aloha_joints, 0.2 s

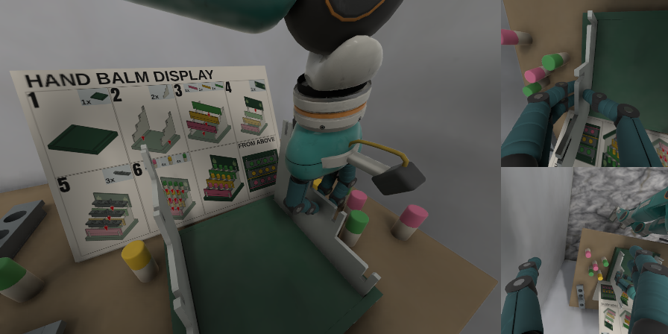R joints 100 120 -72 129 -63 95 91, 268 -400 344, 1 1 -100, -54 84 0, 126, tips 0 -75 146, 12 74 147, -12 74 147. L joints 94 19 -86 99 -108 67 -146, 367 -127 104, 14 -21 -97, -36 90 -24, 2, tips 0 5 142, 12 -14 148, -12 -14 148. Torso joints 479. Base. Head -6 33. Camera 196 -9 292, 83 -9 -55, -10 -99 0
[1.638, 0.336, -1.500, 1.726, -1.878, 1.177, -2.541, 0.02, 0.000, 0.005, 0.142, 0.012, -0.014, 0.148, -0.012, -0.014, 0.148, 1.747, 2.088, -1.261, 2.254, -1.107, 1.659, 1.580, 1.00, 0.000, -0.075, 0.146, 0.012, 0.074, 0.147, -0.012, 0.074, 0.147, 0.479, 0.000, 0.000, 0.000, -0.103, 0.580]

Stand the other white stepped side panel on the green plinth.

[1.644, 0.337, -1.497, 1.728, -1.869, 1.184, -2.541, 0.05, 0.000, 0.008, 0.142, 0.012, -0.015, 0.148, -0.012, -0.014, 0.148, 1.748, 2.090, -1.260, 2.255, -1.106, 1.659, 1.580, 1.00, 0.000, -0.075, 0.146, 0.012, 0.074, 0.147, -0.012, 0.074, 0.147, 0.479, 0.000, 0.000, 0.000, -0.102, 0.580]
